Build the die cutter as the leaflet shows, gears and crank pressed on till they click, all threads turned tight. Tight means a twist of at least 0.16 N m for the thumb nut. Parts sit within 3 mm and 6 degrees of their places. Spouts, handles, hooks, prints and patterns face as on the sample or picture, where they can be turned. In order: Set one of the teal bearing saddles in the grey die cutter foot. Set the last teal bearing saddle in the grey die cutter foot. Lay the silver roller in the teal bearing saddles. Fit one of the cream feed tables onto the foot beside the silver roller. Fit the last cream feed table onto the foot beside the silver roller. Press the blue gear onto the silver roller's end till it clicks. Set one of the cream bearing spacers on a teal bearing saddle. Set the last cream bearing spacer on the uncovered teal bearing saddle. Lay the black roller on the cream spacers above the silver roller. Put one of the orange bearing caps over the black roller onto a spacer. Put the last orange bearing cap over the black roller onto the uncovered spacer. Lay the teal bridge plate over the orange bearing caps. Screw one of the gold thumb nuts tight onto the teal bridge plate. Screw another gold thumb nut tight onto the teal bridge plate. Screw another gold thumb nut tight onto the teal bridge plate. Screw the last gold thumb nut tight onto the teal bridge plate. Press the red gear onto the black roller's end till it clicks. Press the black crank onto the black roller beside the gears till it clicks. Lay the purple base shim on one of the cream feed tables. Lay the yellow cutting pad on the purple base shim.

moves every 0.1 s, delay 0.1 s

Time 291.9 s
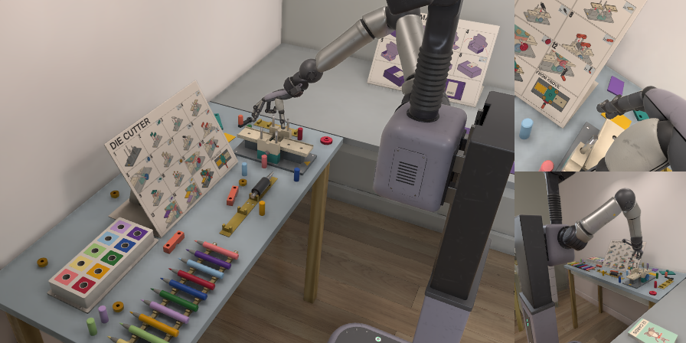C536 R507713607483593468412500547081t513490603i520585605m505590605r492534555e595628604

Re518525516
R499499499e521532518
R499499499e522538518
Re521541517
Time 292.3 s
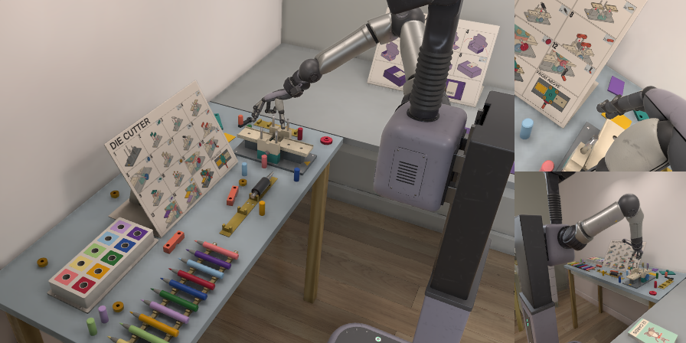C536 R507713607483593467412500547081t513490603i520585605m505590605r492534555e600635608

Re518540514
Re515537511
hold
hold
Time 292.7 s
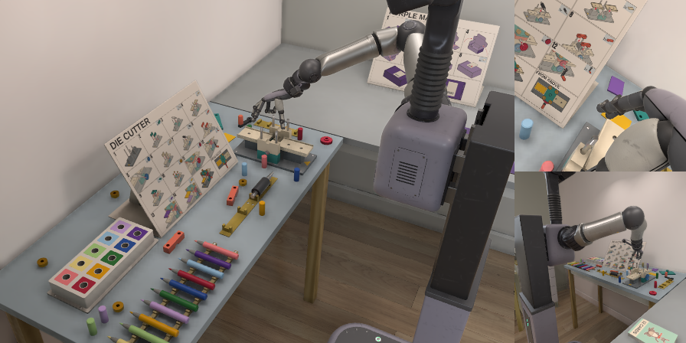C536 R507713607483593468412500547081t513490603i520585605m505590605r492534555e606648614

R500499499
hold
hold
R499499490502500499500t500511501i500495500m500493500e498499500
R498499480504500498500t500516501i500490500m500488500e492495499
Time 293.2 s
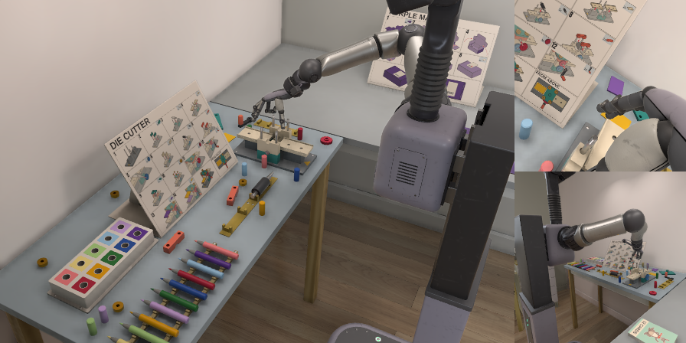C536 R507713607483593468412500547081t513490603i520585606m505589605r492534555e607650614

R496504464508500495500t500514501m500489500e482490498
R495511451512500494500t499512500m500488500e470486496
R493520440515499492500t499506500i500494499m500488500e453484493
R492526434518499491500t500506500i500490500m500489500e438485488
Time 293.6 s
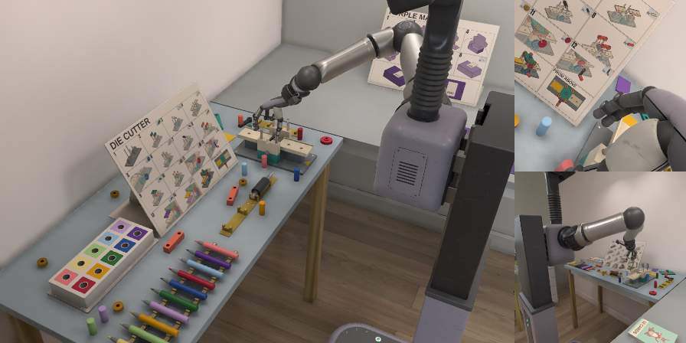C536 R506715596488597477412500547054t513508605i520575606m505574605r492534555e602648614

R492528436517499491500t500504500i500496500m500495500
R493527443515500492500i500496500m500497500
R495522457510500495500t500502500i500499500m500498500
R497517471507500497500t501508499i500495499m500495499r500500499
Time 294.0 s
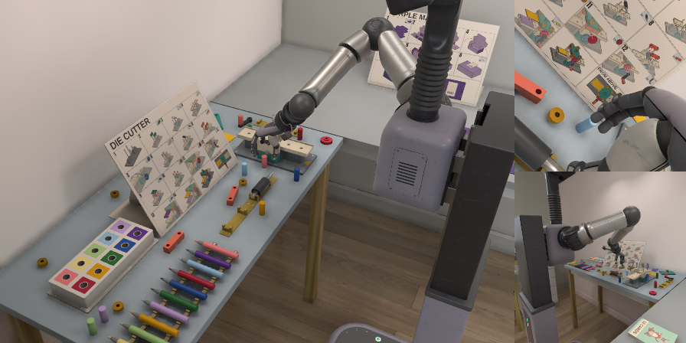C536 R504724576498600496412500547042t512512605i520567606m505566606r492534555e581644609

R499510484t500502500i500498500m500498500r499500500
Rt500499500m500501500
Rr500500501
hold
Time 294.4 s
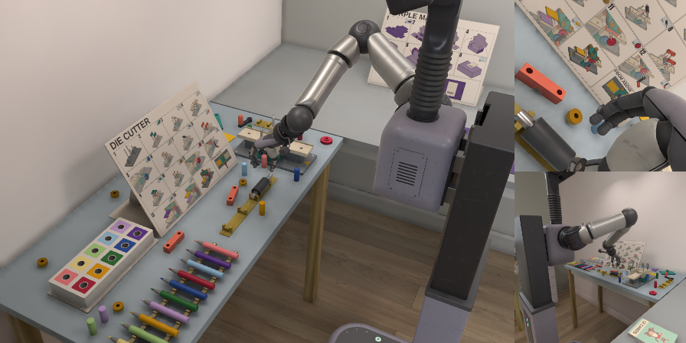C536 R504728571500600500412500547037t513515604i520565606m505564605r491534555e572644605

hold
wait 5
R499507498
R497515497
R495525495
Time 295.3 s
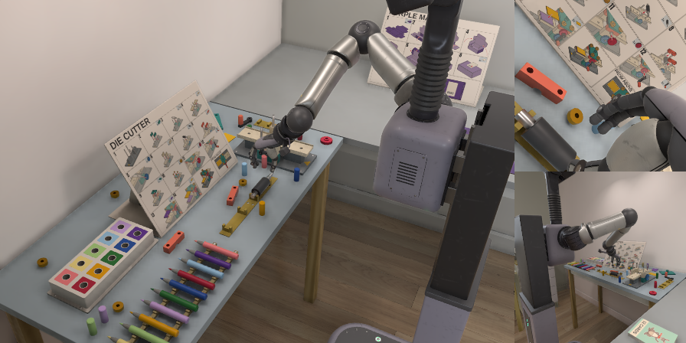C536 R504728571500600500411500547039t513513605i520565606m505565605r492534556e572644605

R494530494
R495531494
R497528495
R498523497
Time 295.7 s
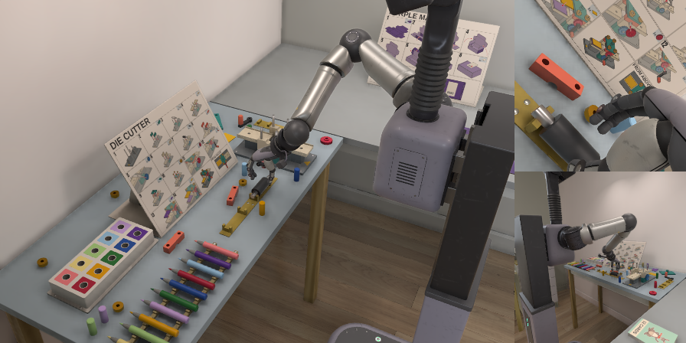C536 R502739570500600500412500547039t513513605i520565606m505565605r492534556e566650603

R500519498
R500512499
hold
hold
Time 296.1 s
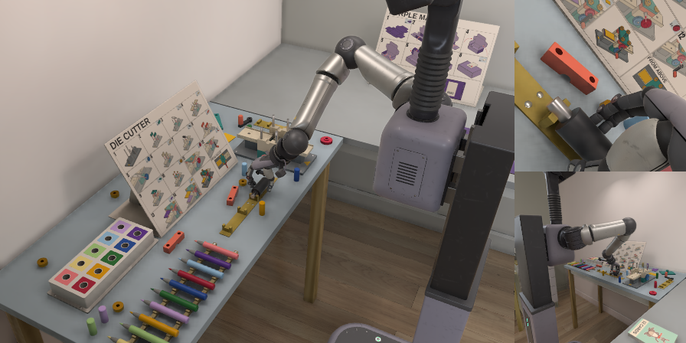C536 R501745569500600500411500547039t513513605i520565606m505565605r492534556e563654603

Rt500505500i500495500m500496500
Ri500494500m500495500
Rt500505500i500494500m500495500
Rt500505500i500494500m500495500
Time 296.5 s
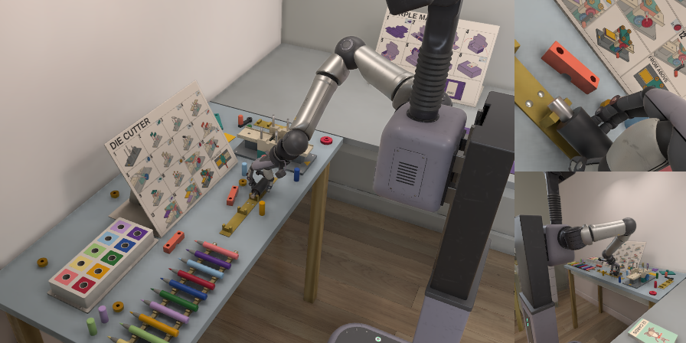C536 R502745569500600500411500547031t513517605i520560606m505561605r492534556e563655603

Rt500504500i500494500m500495500
Rt500502500i500499500m500495500
Rt500506499i500495499m500497499
Rt501518495i499490497m500493497r500500498
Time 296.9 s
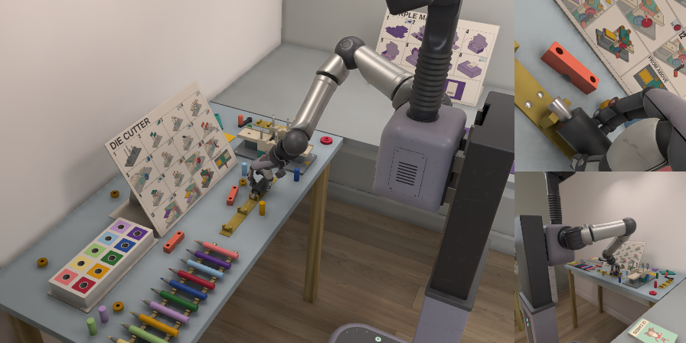C536 R501745569500600500411500547026t513519605i520558606m505558606r492534556e563655603

Rt503528489i498484494m500488494
Rt503530488i498483494m499486494r500500497
Rt503530488i498482494m499485494
Rr500500498
Rr500500498
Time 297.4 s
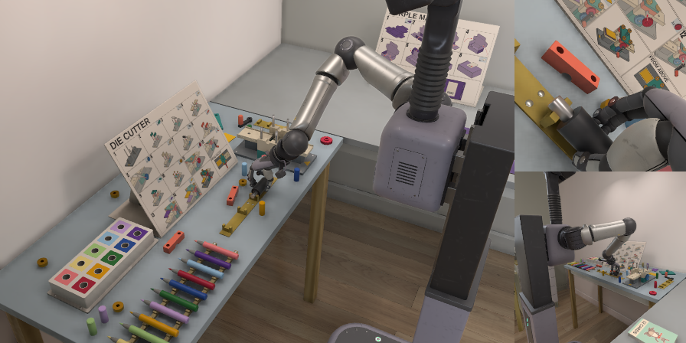C536 R501745569500600500412500547022t513522604i521556606m505557605r492534552e563655603

Rr500500498
hold
Rr500500498
hold
hold
Rr500501498
R501498498
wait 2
Rr500501499
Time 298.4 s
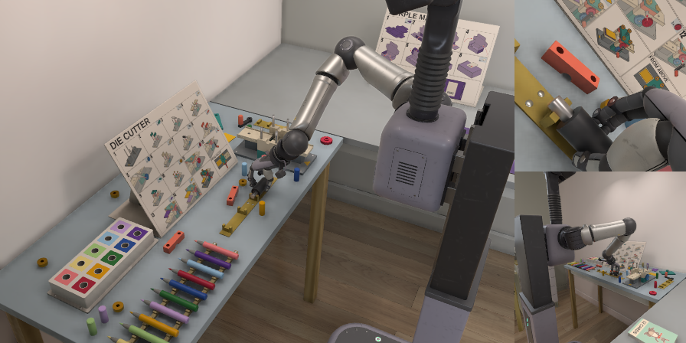C536 R501745569500600500412500547022t513522604i521556606m505557605r492535547e563655603

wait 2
R501487499
R501475499
R501456504
R503443511
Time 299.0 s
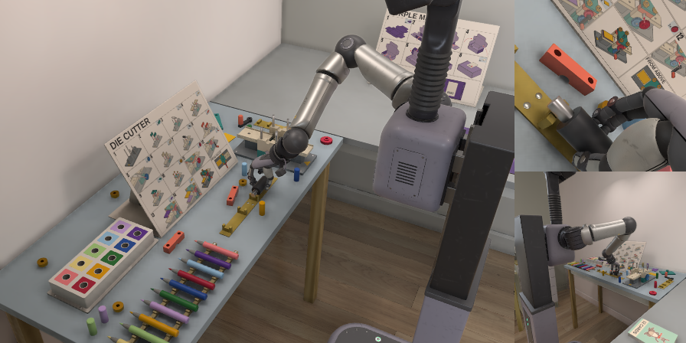C536 R502742569500600500412500547022t513522604i521556606m505557605r492536547e564653603

R506434525e544463511
R510435540e555470514
R513444555e563482517
R516455565e564493516
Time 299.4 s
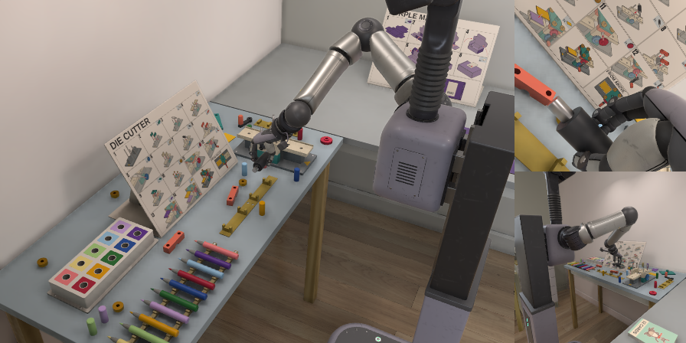C536 R503723576500600500412500547022t513522604i521556606m505557605r492536547e576642606

R517466572t505530488r500501500e561503514
R518476574e554511511
R517488572e543516509
R516501564
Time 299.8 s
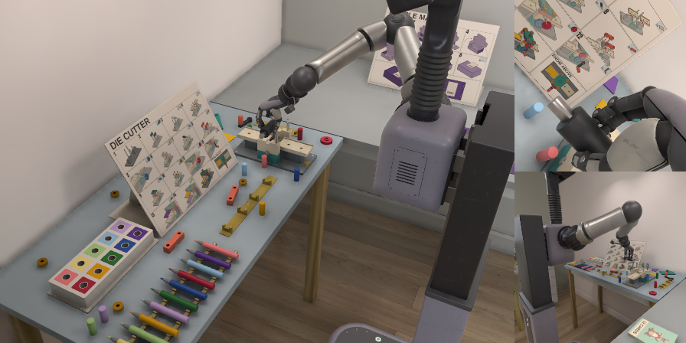C536 R508711599500600499412500547022t513522604i521556606m505557605r492536547e597641611

R511517545
R506529524
R502533507
R501529500
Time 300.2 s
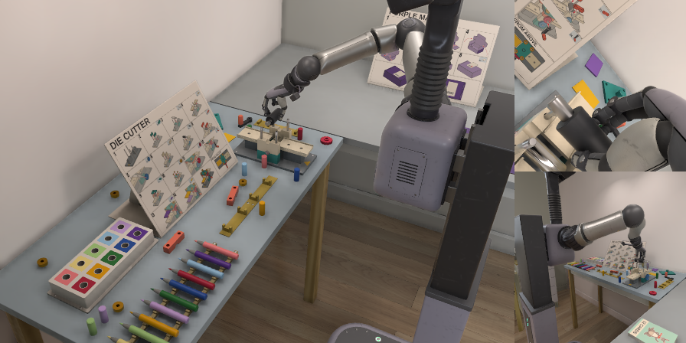C536 R512713616499600499411500546022t514521604i521556606m505556605r492537547e604646613

R500518498
hold
hold
hold
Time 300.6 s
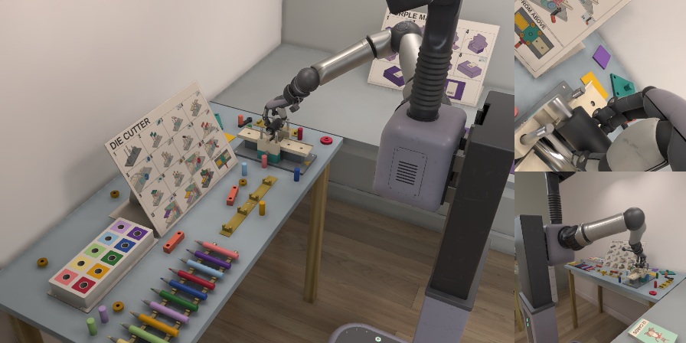C536 R512723617500600500411500547022t514521604i521556606m505556605r492537547e602648614

hold
R501499499
R501501499501500499500
R501503500
R500505500502500499500
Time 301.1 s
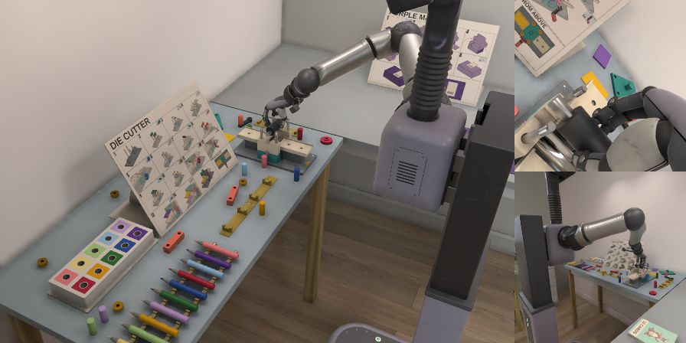C536 R513723618500600500411500547022t514521604i521556606m505556605r492537547e602648614

R500505499
R500505499
R501504499
R501504499
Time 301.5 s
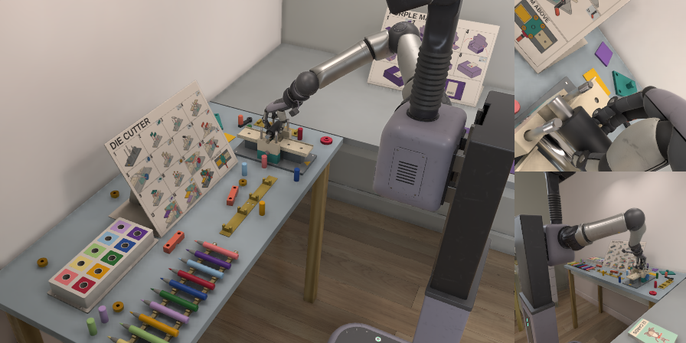C536 R512726618501600502411500546022t514521604i521556606m505556605r492537547e601649614

R501505499
R500505498
R500505498
R500505498
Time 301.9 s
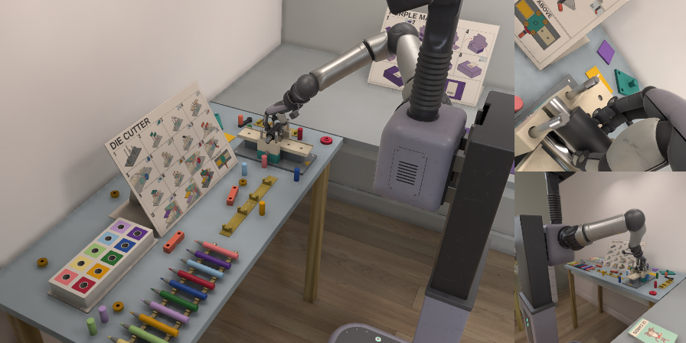C536 R513728618501600502411500547022t514521604i521556606m505556605r492537547e600649614

R500505499
R500504499
R500503499t502530487i496482493
hold
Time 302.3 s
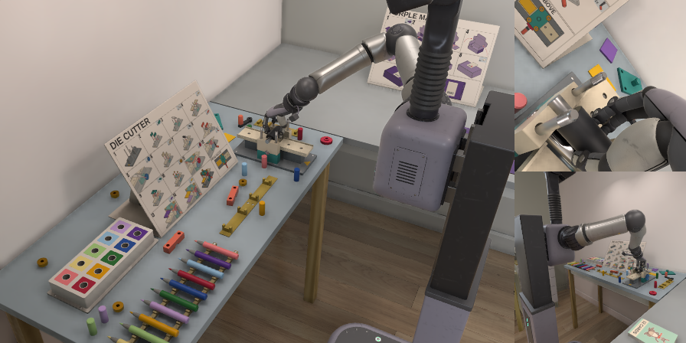C536 R513730618501600502411500546022t514521604i521556606m505556605r492537547e599650614

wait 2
R501501499t502523492i500487496m500489496
Rt501508498i500495499m500496499
Rt500499500i500501500m500501500
Rt500498500i499502500m500502500
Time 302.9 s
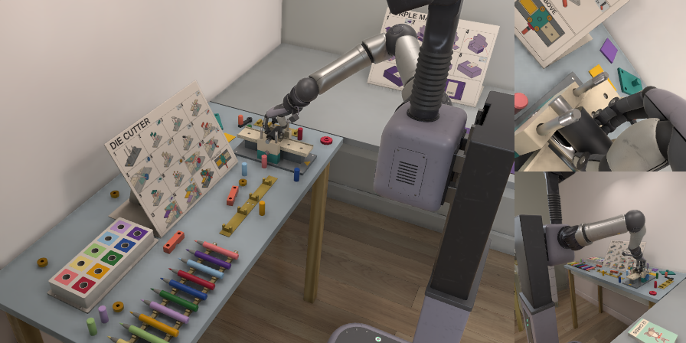C536 R513730618500600502411500546024t513520604i519557606m505557605r492537547e599650614

Rt500497500i499503500m500503500
Rt500496500i499504500m500504500
Rt500494500i500506500m500507500r500499504
Ri501505500m500505500r500497505
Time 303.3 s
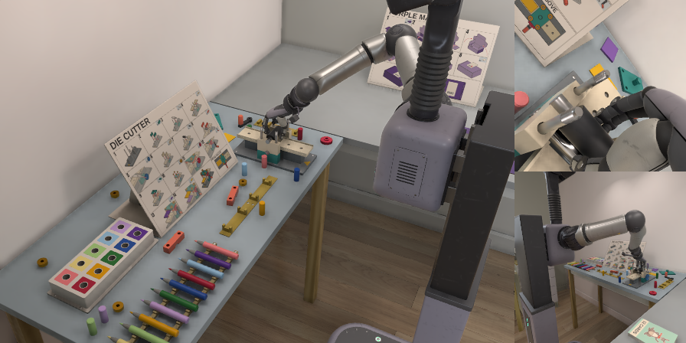C536 R513731618501600502411500547032t513517604i518561606m505561605r492537547e599650614

Rt500498500r500498505
Ri501501500r500499504
R499498499r500500504
R500490499i501500500
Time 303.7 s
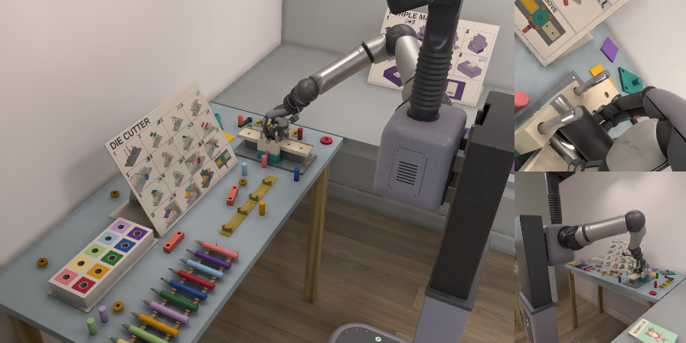C536 R513731618501600502411500547039t513514604i519565606m505565605r492534552e599650614

R500480499
R500468499
R499461498e512489497
R497459493499504500500e508489497
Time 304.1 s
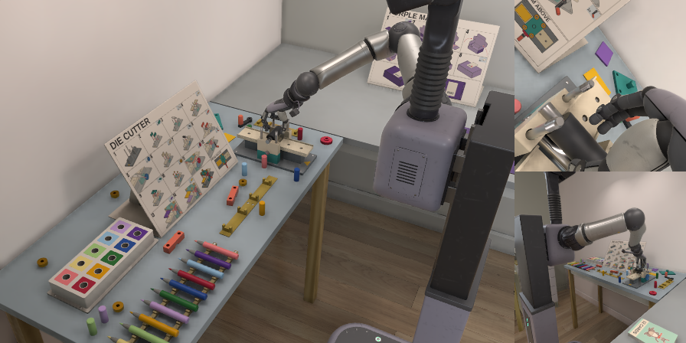C536 R513724618501600502411500547039t513514604i520565606m505565605r492534555e601649614

R493462484499508501500
R486473469498517501500
R479486455497525502500
R475499445497532503500
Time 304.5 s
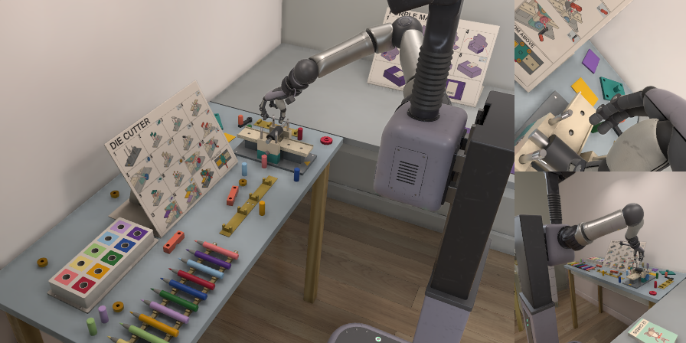C536 R510712612500600500417500556039t513514604i520565606m505565605r492534555e601644613

R473508442497535504500
R474513443497537505500
R475516445497538505500e429501470
R476519446497539506500
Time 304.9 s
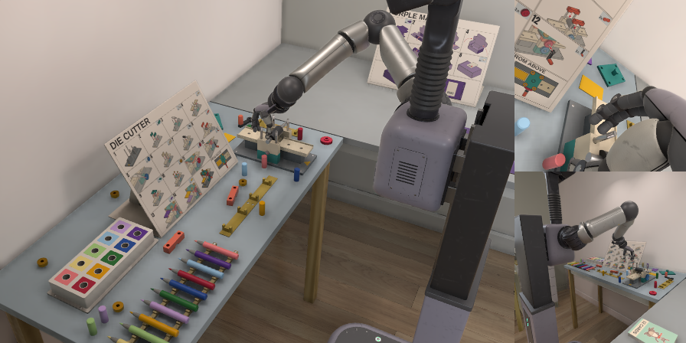C536 R501715593495600497446500584039t513514604i520565606m505565605r492534555e581638606

R477521446498538506500
R476522445499538506500
R477523445499536505500e441525452
R478523448500532505500e450529454
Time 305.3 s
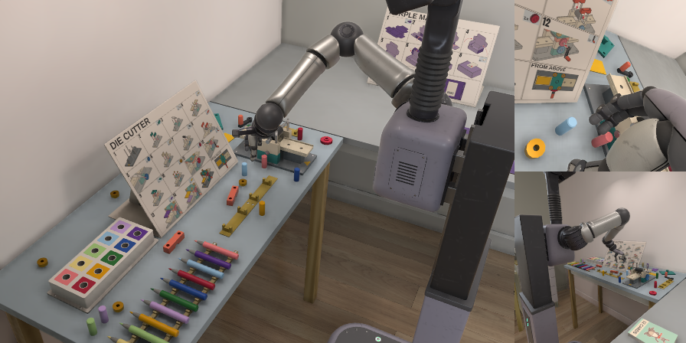C536 R493722576488599499487500599039t513514604i520565606m505565605r492534555e558641593

R482521455500526504500
R486516466500519503500
R491511476500513502500
R495506487
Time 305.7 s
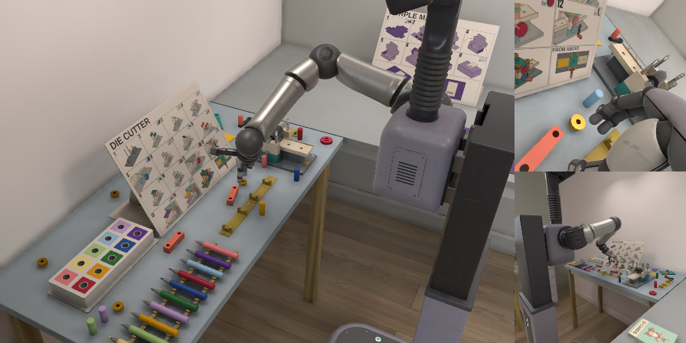C536 R487729562484599503517500599039t513514604i520565606m505565605r492534555e543650579

hold
hold
hold
R500499499
hold
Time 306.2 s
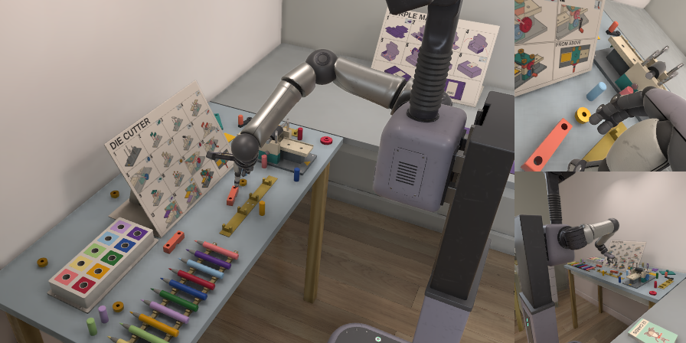C536 R486730559484599504521500598039t513514604i520565606m505565605r492534555e541652575

Rt500499500i500501500m500499500
Rt500494501i499507501m499491496
Rt500486501i496516500m499478483
Rt500480500i495520499m500474466
Rt500482498i495516497m500484468
Ri496508498m501494477
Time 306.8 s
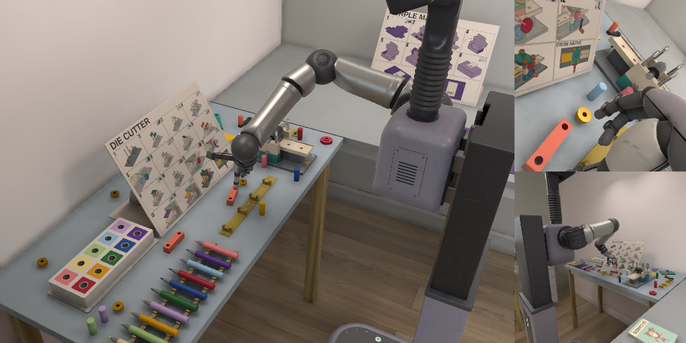C536 R486730559484599504521500598048t513501605i517581606m504543587r492534555e541652575

hold
Rm500499495
hold
Rt500503501i500498501
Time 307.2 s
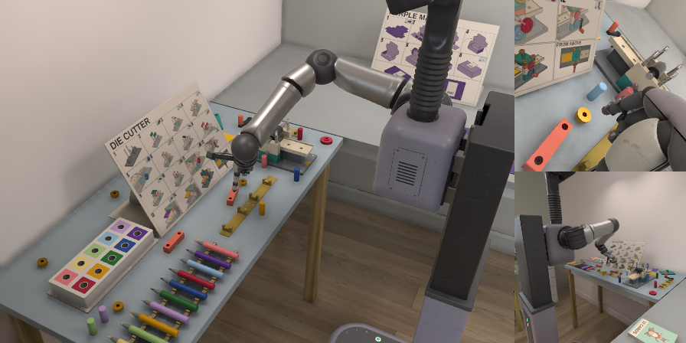C536 R486730559484599504521500598060t513490603i513588604m505537564r492534555e541652575

R498505501
R496512502t500502501
R492521504
R490528505500500501500
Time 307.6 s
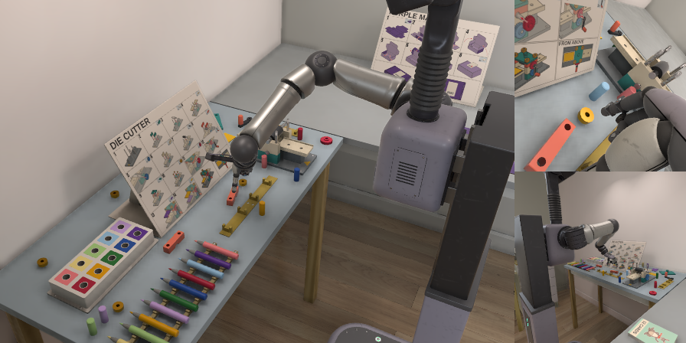C536 R485732560484599504521500598057t512492604i513586605m505536563r492534555e540653575

R490529505e493525494
R493528503
R496524501
R499520500
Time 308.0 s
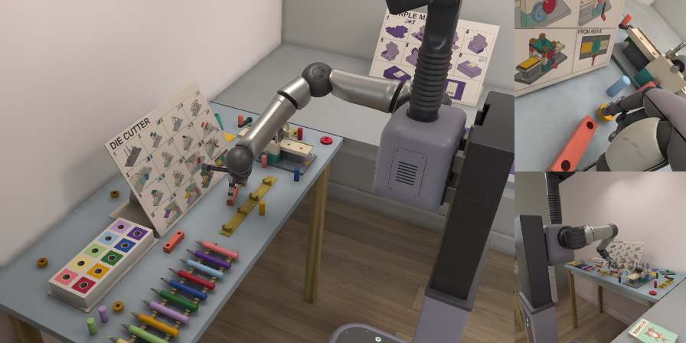C536 R482742562483599504521500598056t512492604i513586605m505536563r492534555e538660573

R500513499
hold
hold
hold
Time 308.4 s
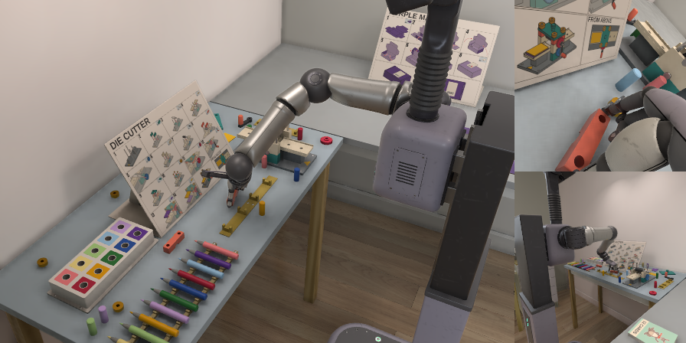C536 R482746562483598504521500598056t512492604i513586605m505536563r492534555e538664571

hold
hold
R501500500
hold
hold
R500500500
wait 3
Rt500504500i500494500
hold
Ri500495500
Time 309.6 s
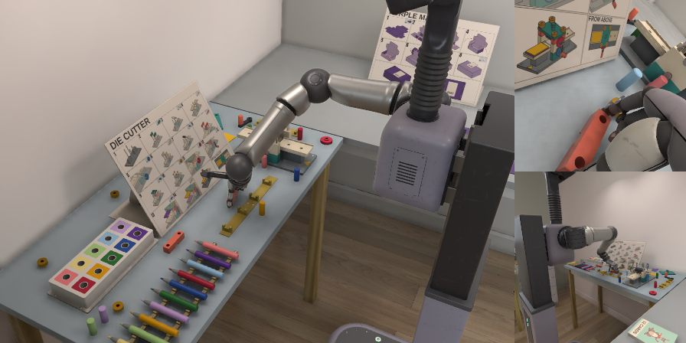C536 R482747562483598504521500598055t512493604i513584605m505536563r492534555e538664571

Rt500498500
Rt500503501i500492501m500500499
Rt500513502i500483501m501500497r500500498
Rt501520503i501479500
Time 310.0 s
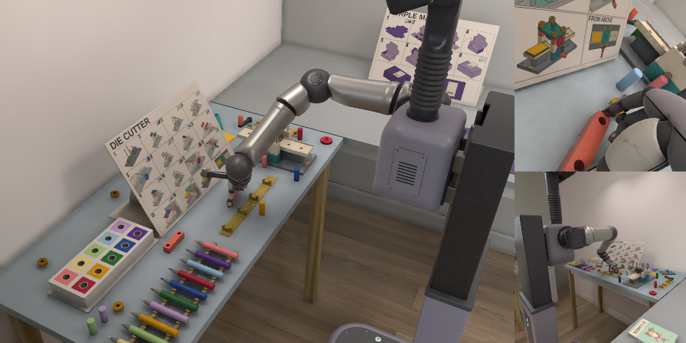C536 R482747562483598504521500598050t512495605i513578605m505536563r492534555e538664571

Rt501520502m500500497r500500498
Rt500519502m500500497r500500498
Ri501480499r500500498
Rm500500497r500500498
hold
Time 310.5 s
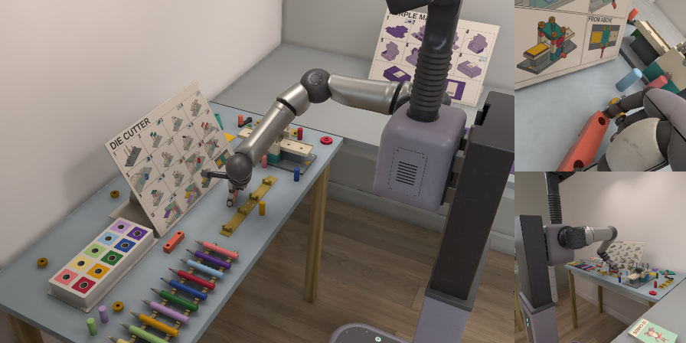C536 R482747562483598504521500598047t512498605i513577606m505537558r492534552e538664571

Rm500500497r500500498
hold
R501499499
R501491500m500501498r500501498
R502480501
R506469510500494500500
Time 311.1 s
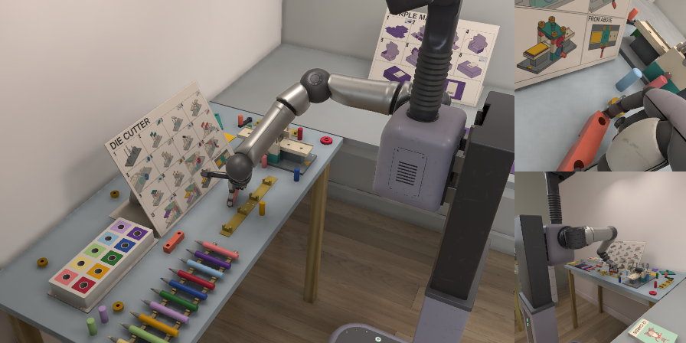C536 R482746562483598504521500598047t512498605i513577606m505537554r492534549e538664572

R512463520500486500500e520465531
R519462534500475500500r500501499e532461545
R524463542500467500500e546459554
R526465546500462500500e556462555
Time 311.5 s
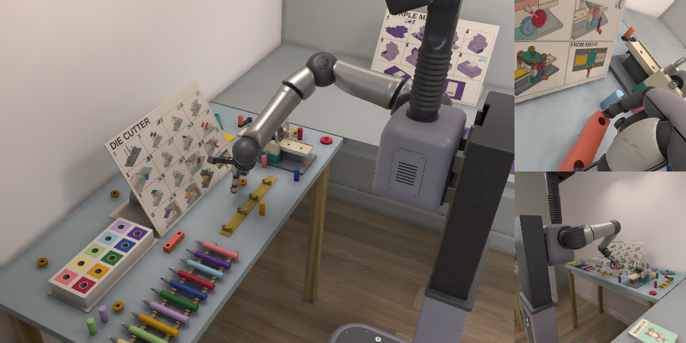C536 R484736567483598501508500600047t512498605i513577606m505538553r492535548e543654580

R527467545500460500500
R526469544500459500500
R526471543500459499500
R526472544500459499500
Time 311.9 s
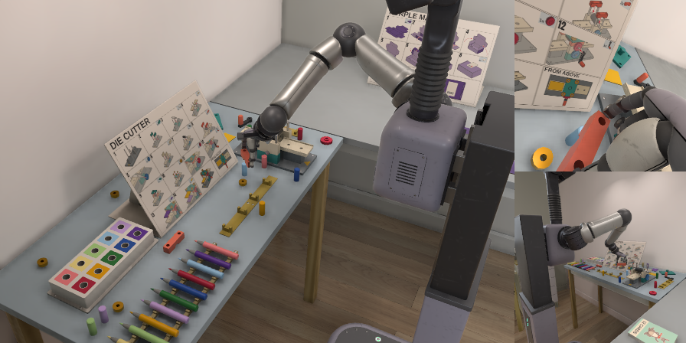C536 R492726581483598495469500595047t512498605i513577606m505538553r492536547e563642598

R527472546500460499500
R526475545500463500500
R524478542500467501500
R519485534501475501500
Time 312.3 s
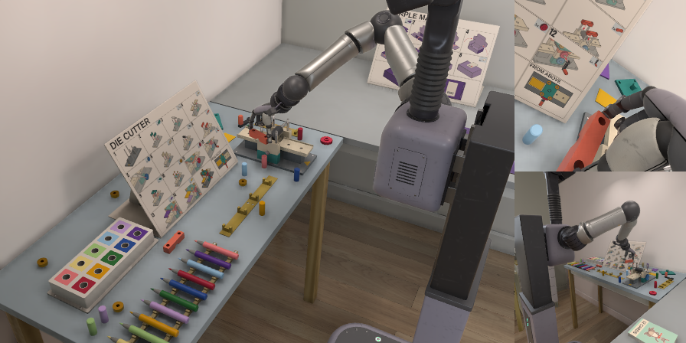C536 R501717596489599487430501571047t512498605i513577606m505538553r492536547e589639609

R514492526501482501500
R508497515501490500500
R504499507
hold
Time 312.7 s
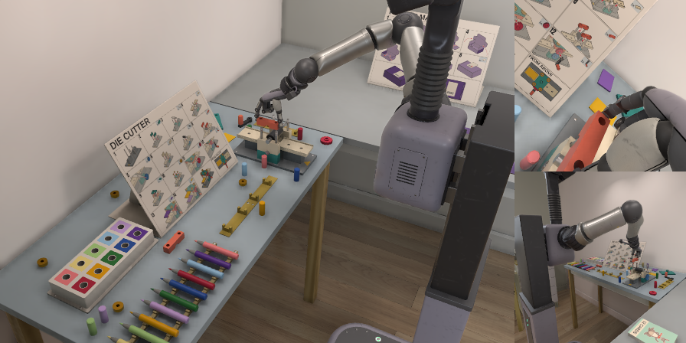C536 R507712608491598484412500548047t512498605i513577606m505538553r492536547e601641611

hold
hold
R500500499
R500502499e501505502
R500505498e500504502
